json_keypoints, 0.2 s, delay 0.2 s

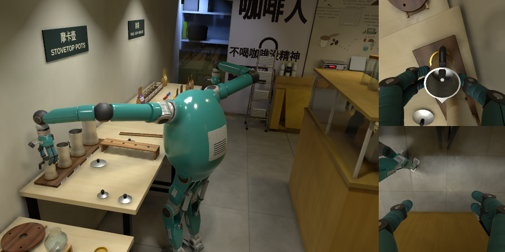R 196 -491 1107, -2 0 -100, 58 -82 0, 100, tips 0 -60 145, 12 58 146, -12 58 147. L 304 750 969, 0 0 -100, 99 15 0, 45, tips 0 34 145, 12 -28 146, -12 -30 146. Base. Camera -1048 1248 1734, 60 -70 -39, -75 -66 5
{"right": {"points": [197.8, -490.6, 1226.6, 161.2, -442.0, 1106.9, 230.7, -540.4, 1106.3], "thumb": [0.0, -59.5, 145.3], "index": [11.5, 58.1, 146.4], "middle": [-11.5, 58.0, 146.6]}, "left": {"points": [304.3, 749.9, 1089.3, 336.4, 754.8, 969.3, 271.8, 745.2, 969.4], "thumb": [0.0, 33.6, 144.8], "index": [11.5, -27.7, 146.0], "middle": [-11.5, -29.9, 146.3]}, "base": [0.0, 0.0, 0.000]}

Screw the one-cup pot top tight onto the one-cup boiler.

{"right": {"points": [197.5, -489.7, 1227.5, 160.9, -440.9, 1107.7, 230.7, -539.8, 1107.3], "thumb": [0.0, -60.1, 145.7], "index": [11.5, 57.9, 146.3], "middle": [-11.5, 58.5, 146.5]}, "left": {"points": [306.5, 749.2, 1084.2, 324.0, 731.8, 964.1, 288.0, 767.0, 964.3], "thumb": [0.0, 9.8, 138.0], "index": [11.5, -10.4, 141.4], "middle": [-11.5, -9.6, 141.6]}}
